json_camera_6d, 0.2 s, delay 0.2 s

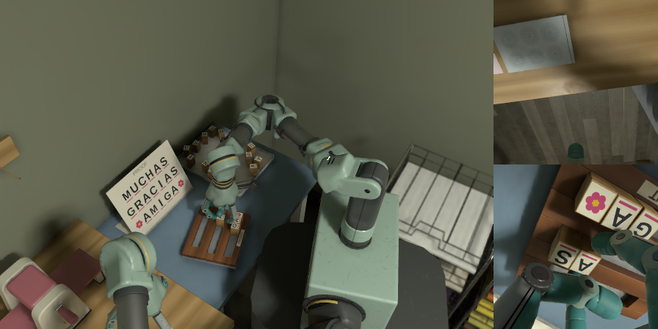R -74 149 1374, -5 68 73, -28 70 -66, 34, tips 0 27 106, 21 12 146, -21 12 147. L -201 322 949, 0 68 73, 23 -71 66, 142, tips 0 82 147, 71 -41 147, -71 -41 147. Base. Camera 1161, 0 -68 -73
{"right": {"position": [-0.074, 0.149, 1.374], "rotation": [0.958, 0.238, -0.158, -0.282, 0.696, -0.660], "gripper": 0.034, "thumb": [0.000, 0.027, 0.106], "index": [0.021, 0.012, 0.146], "middle": [-0.021, 0.012, 0.147]}, "left": {"position": [-0.201, 0.322, 0.949], "rotation": [-0.973, -0.167, 0.159, 0.230, -0.711, 0.664], "gripper": 0.142, "thumb": [0.000, 0.082, 0.147], "index": [0.071, -0.041, 0.147], "middle": [-0.071, -0.041, 0.147]}, "base": [0.000, 0.000, 0.000]}

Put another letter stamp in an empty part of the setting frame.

{"right": {"position": [-0.078, 0.114, 1.367], "rotation": [0.954, 0.245, -0.175, -0.299, 0.694, -0.655], "gripper": 0.035, "thumb": [0.000, 0.027, 0.105], "index": [0.021, 0.012, 0.147], "middle": [-0.021, 0.013, 0.147]}, "left": {"position": [-0.201, 0.322, 0.948], "rotation": [-0.973, -0.168, 0.158, 0.231, -0.711, 0.664], "gripper": 0.142, "thumb": [0.000, 0.082, 0.147], "index": [0.071, -0.041, 0.147], "middle": [-0.071, -0.041, 0.147]}, "base": [0.000, 0.000, 0.000]}
